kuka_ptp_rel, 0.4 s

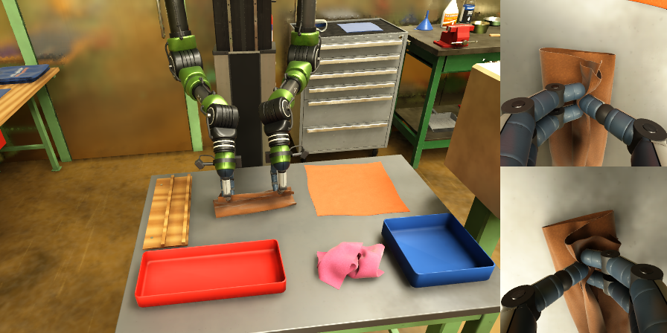R joints -26 4 82 -19 -48 -151, 525 -37 895, 3 0 -100, -100 -8 -3, 0, tips 0 -4 141, 12 6 144, -12 7 145. L joints -19 -3 91 -24 -51 -143, 496 118 895, 4 0 -100, 99 16 4, 0, tips 0 5 141, 12 -7 144, -12 -7 144. Torso joints 806. Base. Camera 1395 76 1560, -84 -4 -54, -3 100 -4

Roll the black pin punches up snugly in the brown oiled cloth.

R: PTP_REL {A1 0.12, A2 0.64, A3 -0.99, A4 -0.02, A5 0.37, A6 0.01}
R: SET_thumb({thumb_x 0.0, thumb_y -8.1, thumb_z 6.0})
R: SET_index({index_x 0.0, index_y 7.2, index_z 3.5})
R: SET_middle({middle_x 0.0, middle_y 7.8, middle_z 4.5})
L: PTP_REL {A1 0.22, A2 0.54, A3 -0.80, A4 0.06, A5 0.34, A6 -0.12}
L: SET_thumb({thumb_x 0.0, thumb_y 3.4, thumb_z 2.8})
L: SET_index({index_x 0.0, index_y -1.6, index_z 1.4})
L: SET_middle({middle_x 0.0, middle_y -2.9, middle_z 2.0})
